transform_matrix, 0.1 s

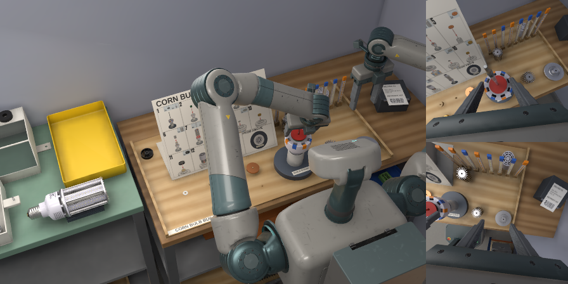R 494 -406 235, 0 0 -100, -1 -100 0, 72. L 497 -163 191, 44 -12 -89, -27 -96 0, 74. Base. Camera -465 514 1468, 61 -23 -76, -38 -93 -2
right matrix: 1.000 -0.008 0.001 0.494 -0.008 -1.000 -0.002 -0.406 0.001 0.002 -1.000 0.235; gripper: 0.072
left matrix: 0.858 -0.267 0.439 0.497 -0.238 -0.964 -0.120 -0.163 0.455 -0.001 -0.891 0.191; gripper: 0.074
base: 0.000 0.000 0.000

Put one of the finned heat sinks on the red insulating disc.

right matrix: 1.000 -0.008 0.003 0.491 -0.008 -1.000 -0.002 -0.365 0.003 0.002 -1.000 0.183
left matrix: 0.910 -0.267 0.316 0.468 -0.252 -0.964 -0.089 -0.124 0.328 0.001 -0.945 0.219
